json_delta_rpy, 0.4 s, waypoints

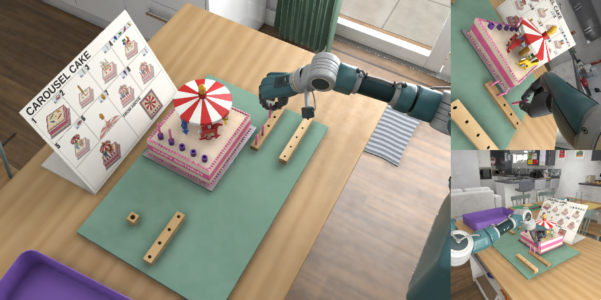R 560 -340 118, 13 -18 -97, 94 34 7, 0, tips 15 37 124, 16 54 125, 6 44 67, -10 41 60, -21 40 54. Base. Camera 225 450 1143, 29 -48 -82, -86 -52 0

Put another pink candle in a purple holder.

{"arm": {"position": {"x": 23.9, "y": 35.8, "z": 93.1}, "rotation": {"roll": 0.7, "pitch": 0.2, "yaw": 0.0}, "thumb": {"thumb_x": 0.2, "thumb_y": 4.8, "thumb_z": -1.2}, "index": {"index_x": 1.0, "index_y": -4.8, "index_z": -1.6}, "middle": {"middle_x": 0.0, "middle_y": -0.1, "middle_z": -0.2}, "ring": {"ring_x": -0.1, "ring_y": 0.2, "ring_z": -0.1}, "little": {"little_x": 0.8, "little_y": 0.2, "little_z": 0.7}}, "base": {"forward": -0.1, "left": 0.0, "turn_left": 0.0}}
